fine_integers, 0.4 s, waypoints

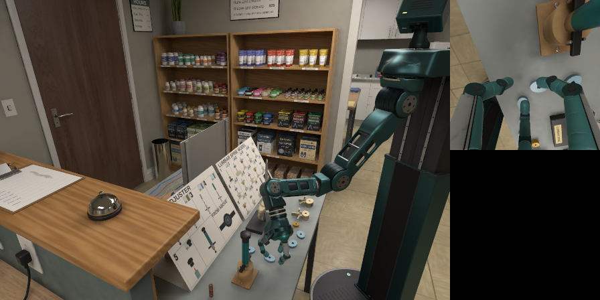R 563 45 63, 3 -1 -100, 5 -100 2, 48, tips 0 -32 152, 28 16 153, -28 16 153. Base. Camera 966 709 780, -29 -88 -37, -95 32 -3
56265,4524,6277,31248,777,524,4777,0,-3218,15238,2783,1607,15259,-2791,1612,15259,0,0,0

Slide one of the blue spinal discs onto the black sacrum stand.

56495,491,3529,31307,2426,-5,4811,0,-3240,15244,2833,1589,15268,-2837,1592,15267,-15,0,3
